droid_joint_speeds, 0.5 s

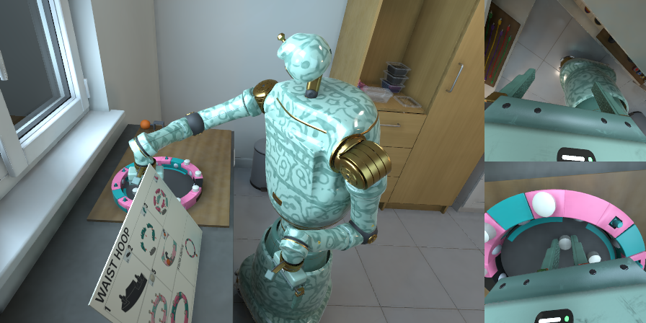R joints 69 30 -57 83 103 -124 12, 568 -199 813, 0 0 -100, 96 -27 0, 23. L joints -16 -1 0 136 51 -138 52, 254 237 690, 0 0 -100, 0 -100 0, 110. Torso joints 249. Base. Camera 697 665 1533, -42 -73 -54, -89 45 8

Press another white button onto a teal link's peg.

[0.20, 0.03, -0.05, 0.03, 0.27, -0.17, 0.13, 0.88, 0.00, 0.00, 0.00, 0.00, 0.00, 0.00, 0.00, 0.00, 0.000, 0.000, 0.000, 0.000]
